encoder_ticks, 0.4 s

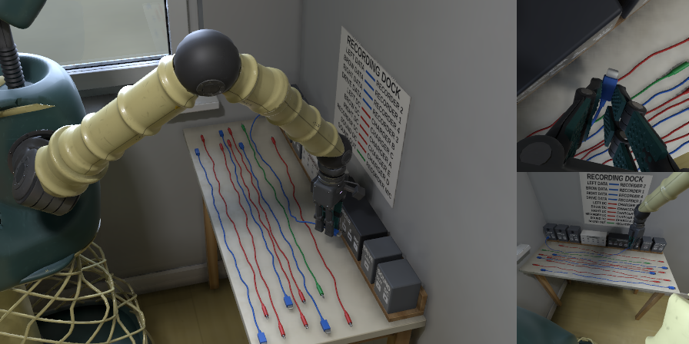R joints 143 29 7 107 -42 -43 82, 706 -367 860, 0 0 -100, -87 -50 0, 15. Torso joints 534. Base. Camera 76 -1419 1904, 31 75 -59, 92 -38 0
3675,2379,2128,3270,1566,1563,2976,15,534,0,0,2048

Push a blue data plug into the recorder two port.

3668,2399,2171,3282,1514,1542,2844,0,533,0,0,2048
